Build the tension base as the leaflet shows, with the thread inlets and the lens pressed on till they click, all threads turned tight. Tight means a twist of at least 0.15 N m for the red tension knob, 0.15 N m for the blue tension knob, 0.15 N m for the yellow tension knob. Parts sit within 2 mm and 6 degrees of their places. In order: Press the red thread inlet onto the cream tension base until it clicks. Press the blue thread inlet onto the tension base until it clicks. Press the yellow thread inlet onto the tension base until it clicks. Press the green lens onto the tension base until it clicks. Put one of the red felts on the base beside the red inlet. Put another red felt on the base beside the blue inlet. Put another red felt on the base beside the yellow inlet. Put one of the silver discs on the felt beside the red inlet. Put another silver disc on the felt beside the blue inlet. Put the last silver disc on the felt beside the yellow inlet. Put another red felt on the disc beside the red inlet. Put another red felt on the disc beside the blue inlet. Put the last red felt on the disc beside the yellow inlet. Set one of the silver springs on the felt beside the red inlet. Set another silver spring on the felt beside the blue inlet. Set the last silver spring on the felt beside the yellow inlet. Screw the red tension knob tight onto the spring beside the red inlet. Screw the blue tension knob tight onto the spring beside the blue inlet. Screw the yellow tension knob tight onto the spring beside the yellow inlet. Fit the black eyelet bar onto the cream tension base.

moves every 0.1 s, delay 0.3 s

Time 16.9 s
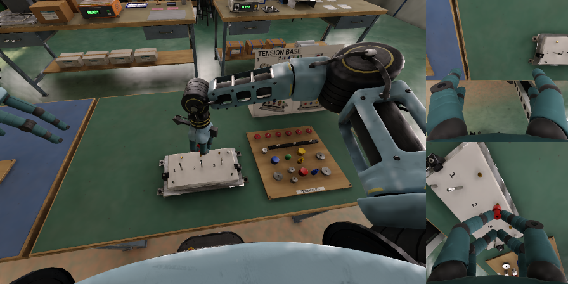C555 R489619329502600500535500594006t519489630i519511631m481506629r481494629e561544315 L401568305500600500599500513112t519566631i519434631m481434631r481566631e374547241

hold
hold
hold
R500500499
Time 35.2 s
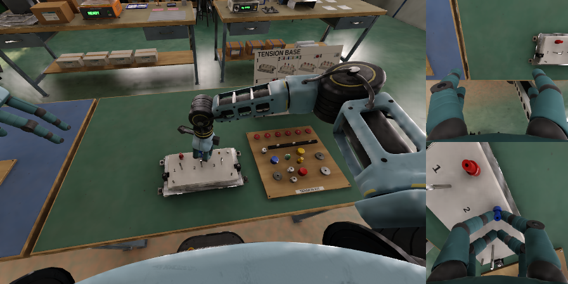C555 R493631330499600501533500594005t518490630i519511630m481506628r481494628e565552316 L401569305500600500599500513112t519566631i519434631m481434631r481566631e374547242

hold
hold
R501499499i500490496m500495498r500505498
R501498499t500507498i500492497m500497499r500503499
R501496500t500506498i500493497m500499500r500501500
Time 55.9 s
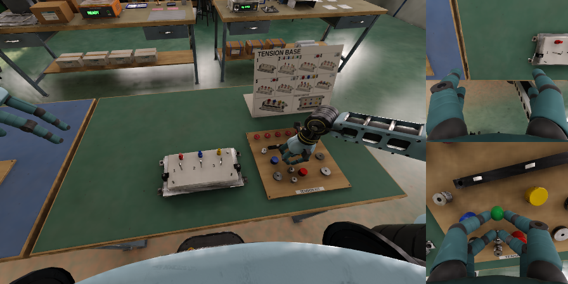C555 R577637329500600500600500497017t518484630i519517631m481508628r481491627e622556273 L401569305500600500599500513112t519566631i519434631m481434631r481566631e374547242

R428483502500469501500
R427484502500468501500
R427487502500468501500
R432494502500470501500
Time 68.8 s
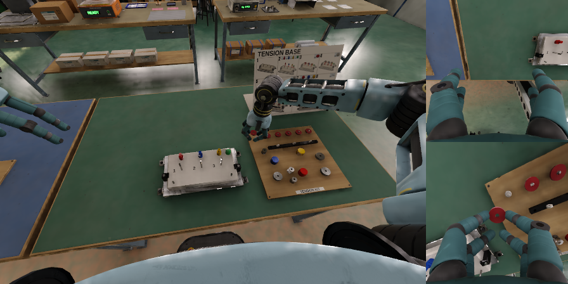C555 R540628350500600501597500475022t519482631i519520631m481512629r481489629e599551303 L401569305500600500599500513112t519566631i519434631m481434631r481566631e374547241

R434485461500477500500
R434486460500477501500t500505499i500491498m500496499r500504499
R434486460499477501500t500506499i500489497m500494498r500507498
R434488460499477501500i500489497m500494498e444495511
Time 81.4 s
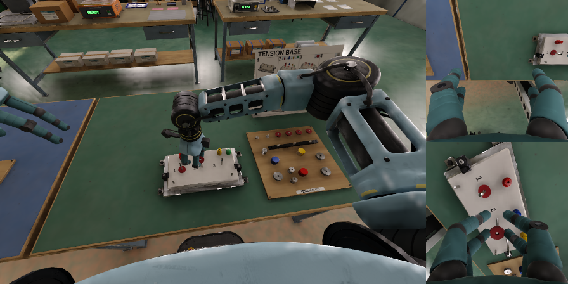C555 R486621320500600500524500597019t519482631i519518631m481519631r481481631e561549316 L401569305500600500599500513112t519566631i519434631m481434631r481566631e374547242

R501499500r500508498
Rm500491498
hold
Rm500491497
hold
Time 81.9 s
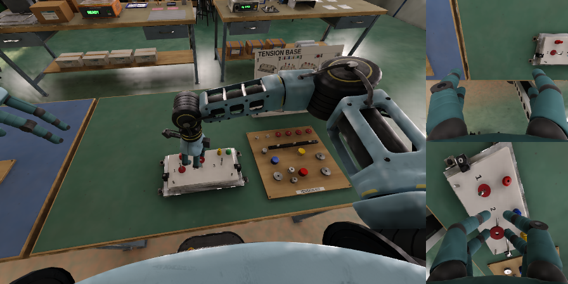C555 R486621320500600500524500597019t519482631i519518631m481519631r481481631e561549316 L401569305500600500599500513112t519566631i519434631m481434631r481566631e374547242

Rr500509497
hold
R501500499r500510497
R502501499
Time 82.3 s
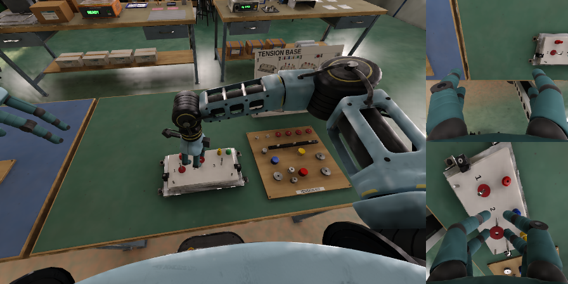C555 R486621320500600500524500597019t519482631i519518631m481518631r481481631e561549316 L401569305500600500599500513112t519566631i519434631m481434631r481566631e374547242

R502502499
R502504499r500510497
R502506499
R502510499r500511497
R501513499
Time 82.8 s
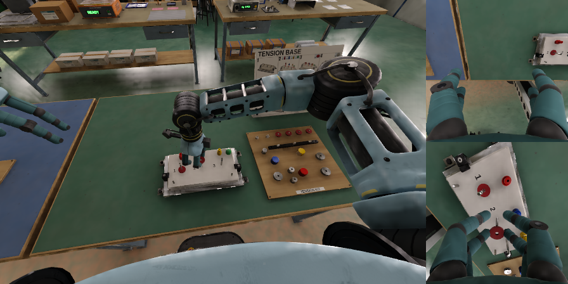C555 R486621320500600500524500597019t519482631i519518631m481518631r481481631e561550316 L401569305500600500599500513112t519566631i519434631m481434631r481566631e374547242

R501516499
R501519499m500490496
R501520499
R501518499500500500500r500511496
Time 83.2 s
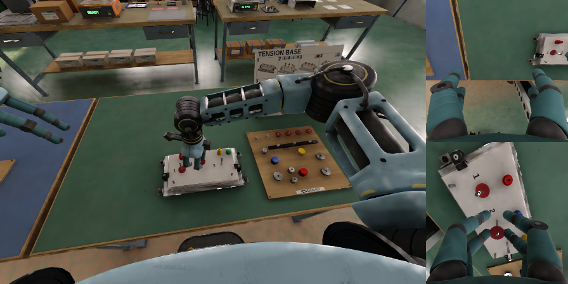C555 R486625320500600500524500597019t519482631i519518631m481519631r481481631e561551316 L401569305500600500599500513112t519566631i519434631m481434631r481566631e374547242

R501512499
hold
Rm500489497
hold
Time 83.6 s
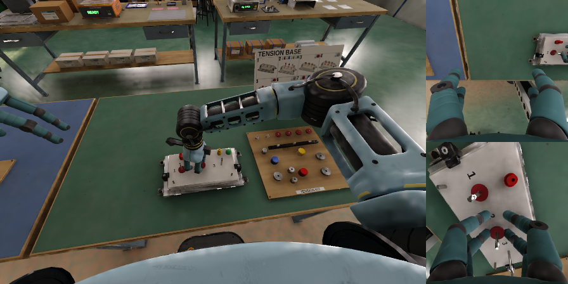C555 R486632320500600500524500597019t519482631i519518631m481519631r481481631e560555316 L401569305500600500599500513112t519566631i519434631m481434631r481566631e374547242

hold
R501498500t500493500i500508500m500496497r500503497
R501496500m500497497r500502497
Rt500494500i500506500m500498498r500501498
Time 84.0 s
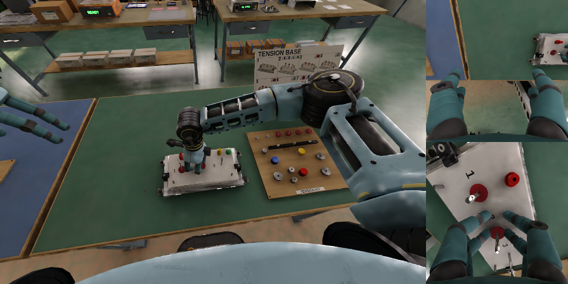C555 R486633320500600500524500597019t519482631i519518631m481519631r481482631e560555316 L401569305500600500599500513112t519566631i519434631m481434631r481566631e374547242

Rm500499499r500500499
Rm500500499r500499499
Rm500501500r500499500
Rm500502500r500498500
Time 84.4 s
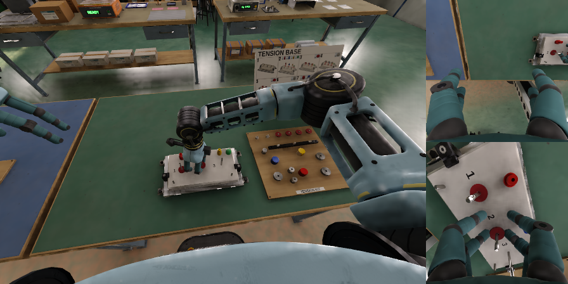C555 R486632320500600500524500597033t519475631i519525631m481520630r481480630e560555316 L401569305500600500599500513112t519566631i519434631m481434631r481566631e374547242

Rm500503501r500498501
Rm500504501r500497501
Rr500497501
hold
Rr500498501
Rm500501501
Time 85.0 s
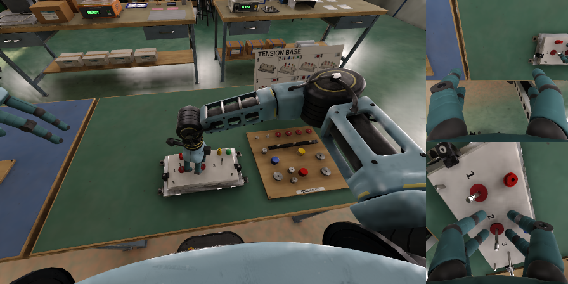C555 R486632320500600500524500597033t519475631i519525631m481523630r481477630e560555316 L401569305500600500599500513112t519566631i519434631m481434631r481566631e374547242

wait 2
R501489499
R501476499e501486500
R501456499e504476499
R505444501
R522449510500504500500
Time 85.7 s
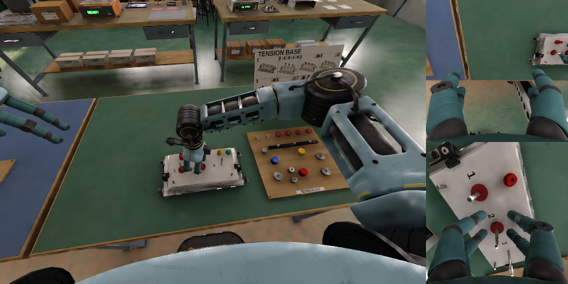C555 R486630320500600500524500597033t519475631i519525631m481525631r481475631e560555316 L401569305500600500599500513112t519566631i519434631m481434631r481566631e374547241

R543463522500509500500
R561485531499514500500
R570503536499516500500
R574515538499517499500
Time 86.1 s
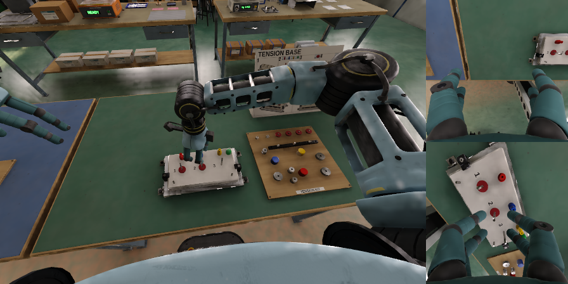C555 R490613322500600501526499597033t519475631i519525631m481525631r481475631e565546315 L401569305500600500599500513112t519566631i519434631m481434631r481566631e375547242

R574520538500517499500
R573521537500517499500e543508480
R573522537501517499500
R574522538501517499500
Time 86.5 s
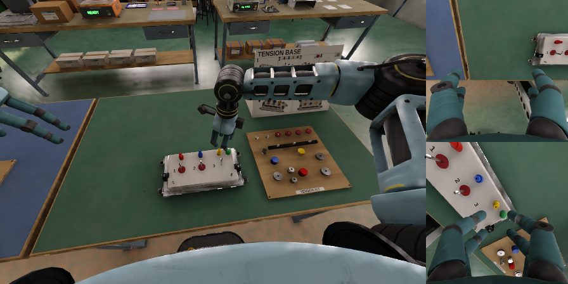C555 R513614335499600500544501590033t519475631i519525631m481525631r481475631e583546311 L401569305500600500599500512112t519566631i519434631m481434631r481566631e374547241

R574522538500516499500
R574523538500516499500
R573524537500516499500
R569525535501516499500
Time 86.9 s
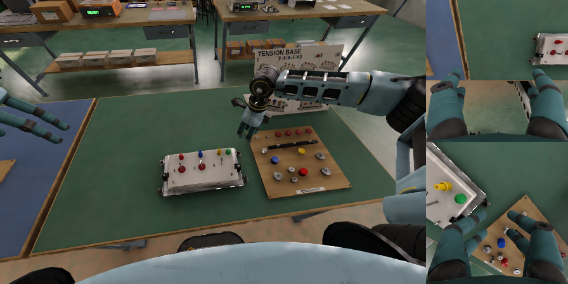C555 R539621348499600500561501579033t519475631i519525631m481525631r481475631e598549304 L401569305500600500599500513112t519566631i519434631m481434631r481566631e374547241

R562525531501514499500
R548524523501511499500e498508502
R532521515501507499500
R517513507
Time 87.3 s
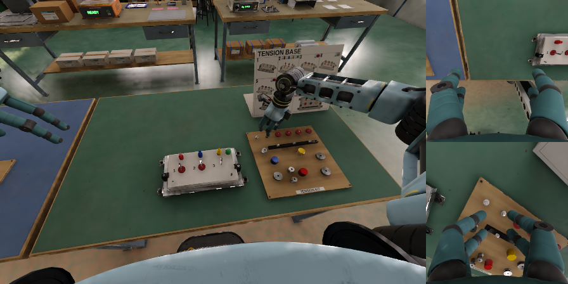C555 R563629361499600499575501566033t519475631i519525631m481525631r481475631e603554299 L401569305500600500599500513112t519566631i519434631m481434631r481566631e374547241

R507506502
hold
hold
hold
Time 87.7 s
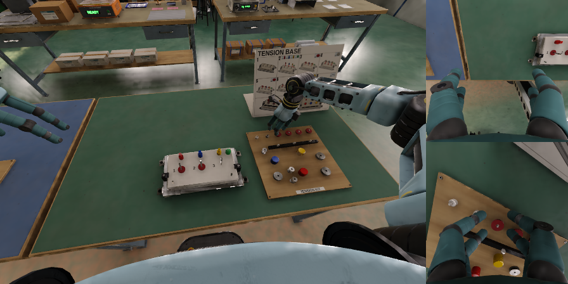C555 R574636367500600499580501560033t519475631i519525631m481525631r481475631e603556300 L401568305500600500599500513112t519566631i519434631m481434631r481566631e374547241

hold
hold
R499500499
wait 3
R500499499
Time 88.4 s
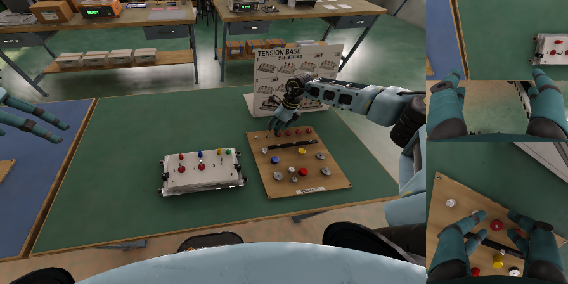C555 R574636367500600500580500560033t519475631i519525631m481525631r481475631e603556300 L401568305500600500599500513112t519566631i519434631m481434631r481566631e374547241

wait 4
R500505499
R499511499
R499515499
R499514499
R500509499
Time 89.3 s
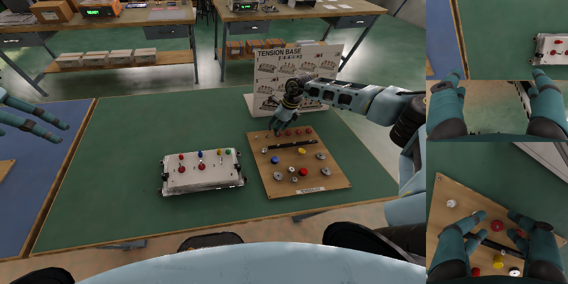C555 R574636367500600500580500560033t519475631i519525631m481525631r481475631e603556300 L401568305500600500599500513112t519566631i519434631m481434631r481566631e374547242

hold
hold
hold
Rt500505500i500495500m500494500r500505500
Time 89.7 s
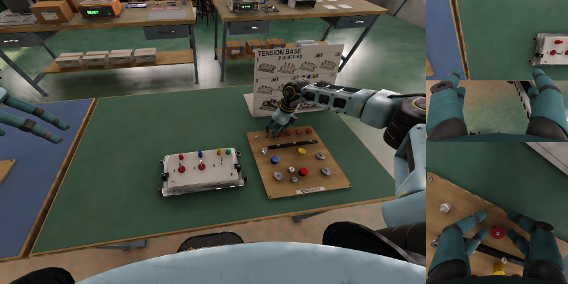C555 R573641367500600500580500560033t519475631i519525631m481525631r481475631e601558301 L401568305500600500599500513112t519566631i519434631m481434631r481566631e374547241

hold
Rt500505500i500495500m500494500r500505500
Rt500502499i500498499m500497499
Rt500505498i500493498m500492497r500507498
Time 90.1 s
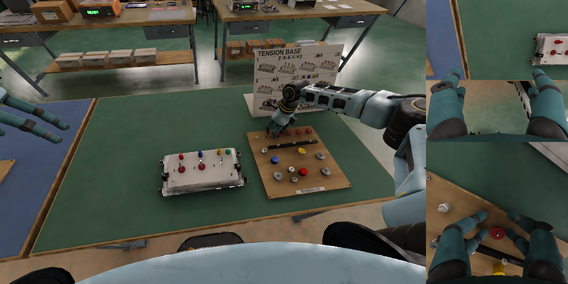C555 R573642367500600500580500560029t519477631i519523631m481523631r481477631e601559301 L401568305500600500599500513112t519566631i519434631m481434631r481566631e374547242

Rt500506498i500491497m500489496r500510497
Rm500490497
Rt500503499m500490497r500509497
R500498499
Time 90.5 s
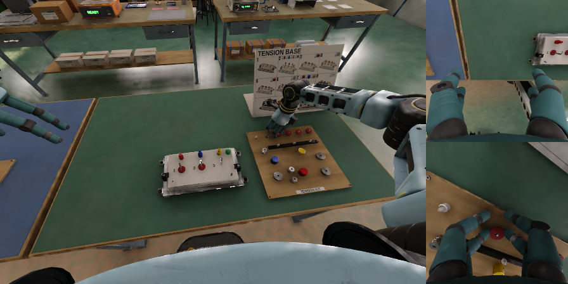C555 R573642367500600500580500560018t519483630i519517630m481519631r481480631e601559301 L401568305500600500599500513112t519566631i519434631m481434631r481566631e374547241

R499489499t500496502i500506503m500499501r500501501
R496479496
R482469487500495500500
R466464477500490500500r500503500
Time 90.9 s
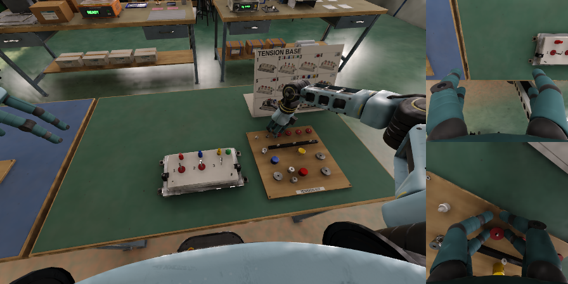C555 R573641367500600500580500560009t519486629i519511628m481519631r481481631e601558301 L401568305500600500599500513112t519566631i519434631m481434631r481566631e374547241

R450466467500485500500m500497499r500504499
R440471460500483500500
R434477456499481500500
R432480455499480500500m500496499e486488511
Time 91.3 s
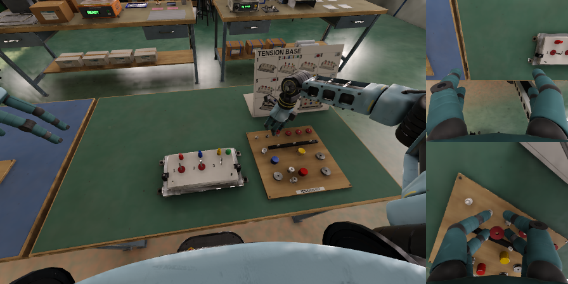C555 R566631362500600500576500565019t519482631i519517631m481520632r481480632e604555299 L401568305500600500599500513112t519566631i519434631m481434631r481566631e374547241

R432481455499480500500r500504498e480488515
R432482455499480501500m500496498e474489518
R432483454499480501500m500495498r500505498e466492521
R432485454499480501500e460491522
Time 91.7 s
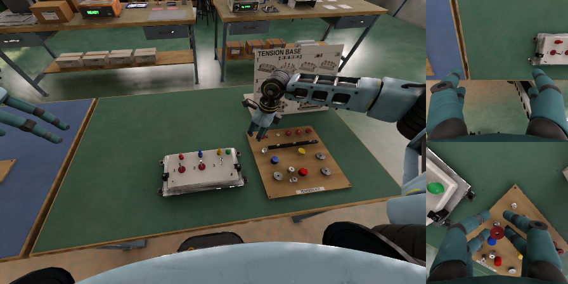C555 R543623348501600501559499581019t519482631i519517631m481520632r481481632e602551300 L401569305500600500599500513112t519566631i519434631m481434631r481566631e374547242

R435490456499481501500
R441498460499482501500m500495498
R457508470499487501500m500494498r500505498
R474515481500492501500r500506498
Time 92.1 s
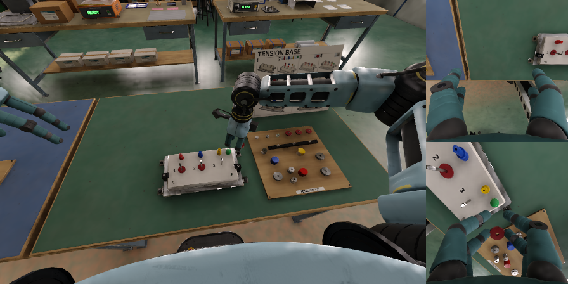C555 R519617332501600501538499593019t519482631i519517631m481519631r481481631e592547307 L401569305500600500599500513112t519566631i519434631m481434631r481566631e374547242

R489513491
R497507496
Rm500494499
Rm500493499
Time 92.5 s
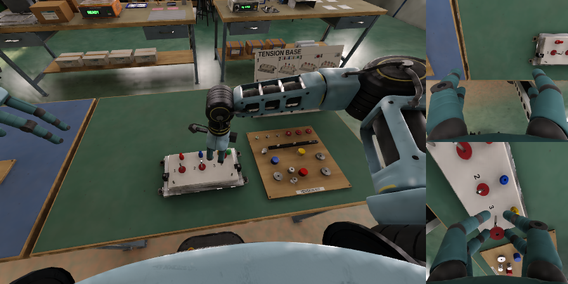C555 R505620323500600500524499597019t519482631i519517631m481519631r481481631e580548312 L401569305500600500599500513112t519566631i519434631m481434631r481566631e374547242

Rr500507499
hold
Rm500493498
hold
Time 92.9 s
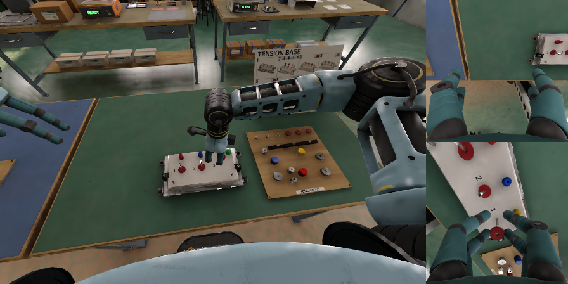C555 R504621323500600500524500597019t519482631i519517631m481519631r481481631e578548313 L401569305500600500599500512112t519566631i519434631m481434631r481566631e374547241

Rr500508498
Rm500492497r500508497
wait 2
R502500499r500508497
hold
Rr500509497
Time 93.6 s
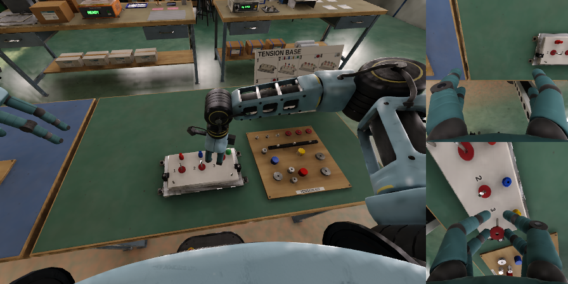C555 R504621323500600500524500597019t519482631i519517631m481519631r481481631e578548313 L401569305500600500599500513112t519566631i519434631m481434631r481566631e374547241

hold
Rm500491497
hold
R501500499
R502503500r500509497
R502505500
R502507500
R501509499m500490497r500510497
R501513499
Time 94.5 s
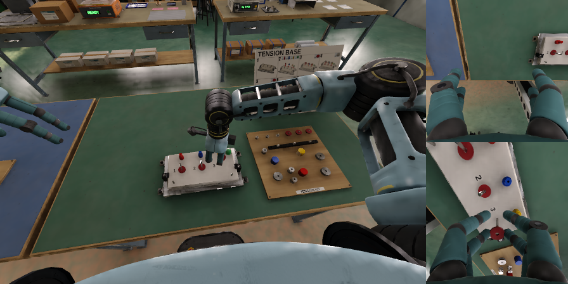C555 R504622323500600500523500597019t519482631i519517631m481519631r481481631e579549313 L401569305500600500599500513112t519566631i519434631m481434631r481566631e374547241

R501516499
R502518499
R501517499500500500500
R501516499
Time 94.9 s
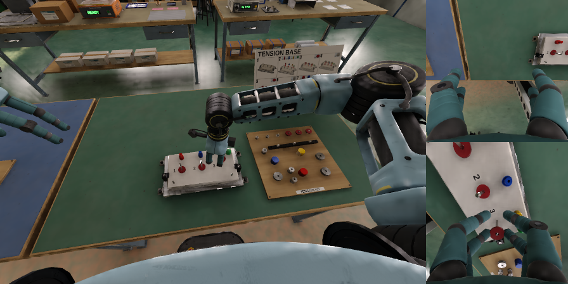C555 R504625323500600500524500597019t519482631i519517631m481519631r481481631e578550313 L401569305500600500599500513112t519566631i519434631m481434631r481566631e374547241

R501513499
Rm500489497r500511497
R501503499
hold
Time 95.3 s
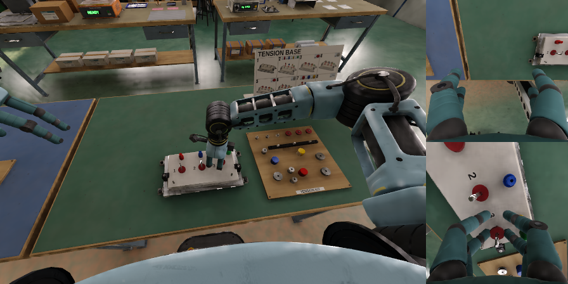C555 R504631323500600500524500597019t519482631i519517631m481519631r481481631e577553313 L401569305500600500599500513112t519566631i519434631m481434631r481566631e374547241

Rm500489496
hold
R501498499t500493500i500508500m500496497r500503497
R501496499m500498497r500502497
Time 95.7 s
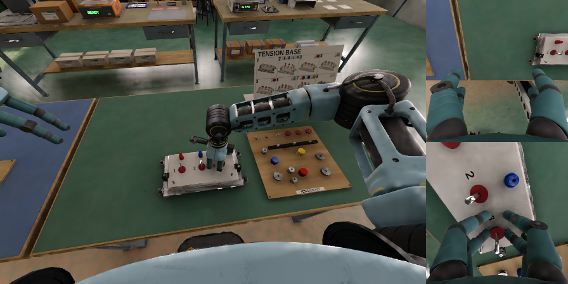C555 R505633323500600500524500597019t519482631i519517631m481519631r481481631e577554313 L401569305500600500599500513112t519566631i519434631m481434631r481566631e374547241

R501496499t500494500m500499497r500501497
Ri500503500m500500498r500501498
Rm500501499r500500499
Rm500501500r500499500
